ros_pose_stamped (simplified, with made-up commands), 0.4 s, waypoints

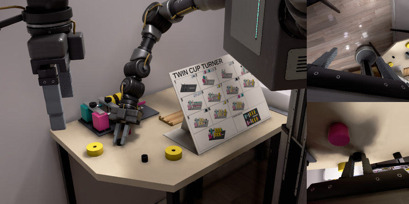R 486 -245 16, 32 59 -74, -88 48 0, 21. L 560 332 439, 0 0 -100, 0 -100 0, 110. Camera 466 846 668, -9 -90 -42, -99 12 -4
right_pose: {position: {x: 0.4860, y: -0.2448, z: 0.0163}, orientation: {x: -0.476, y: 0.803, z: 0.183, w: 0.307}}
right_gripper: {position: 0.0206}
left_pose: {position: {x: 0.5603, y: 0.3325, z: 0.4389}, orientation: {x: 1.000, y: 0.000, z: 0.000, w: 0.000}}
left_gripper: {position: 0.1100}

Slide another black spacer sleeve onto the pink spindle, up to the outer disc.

right_pose: {position: {x: 0.4805, y: -0.2465, z: 0.0419}, orientation: {x: -0.515, y: 0.778, z: 0.161, w: 0.321}}
right_gripper: {position: 0.0000}
left_pose: {position: {x: 0.5604, y: 0.3328, z: 0.4388}, orientation: {x: 1.000, y: 0.003, z: 0.000, w: 0.000}}
